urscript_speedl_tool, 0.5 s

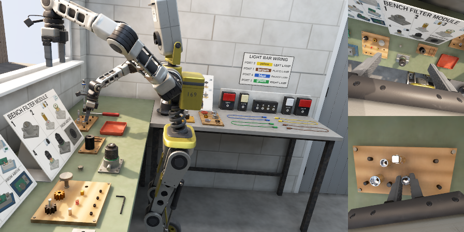R -492 569 1505, -25 97 -7, -27 0 96, 18. L -436 156 997, 0 100 0, -2 0 100, 110. Base. Camera 605, 3 32 95, 100 -9 0

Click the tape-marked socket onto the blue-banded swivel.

speedl(in_tool([0.010, 0.000, -0.038, 0.00, 0.00, 0.00]), a=5) # right
rq_move(255) # right
speedl(in_tool([0.000, 0.000, 0.000, 0.00, 0.00, 0.00]), a=5) # left
rq_move(0) # left
set_base([0.000, 0.000, 0.000])
